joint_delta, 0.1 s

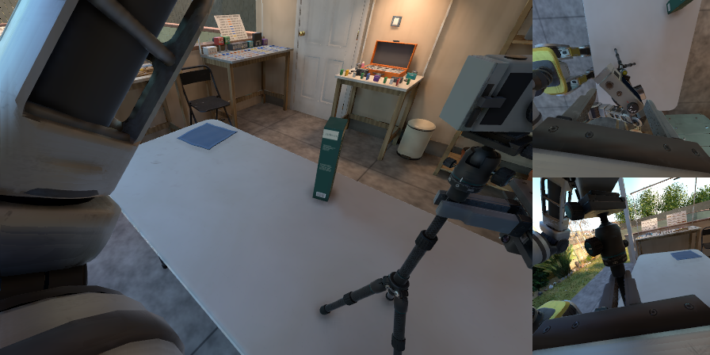R joints 37 5 -9 90 -77 95 -54, 428 1 410, -28 96 -4, 96 28 0, 12. L joints 137 -1 -104 49 135 -111 -57, 429 0 611, 0 0 -100, 94 -33 0, 84. Torso joints 478. Base. Camera 108 54 624, 62 49 -61, 62 -79 0

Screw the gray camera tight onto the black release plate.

R500500500500500500499498 L519502452525539529761500 B500500500
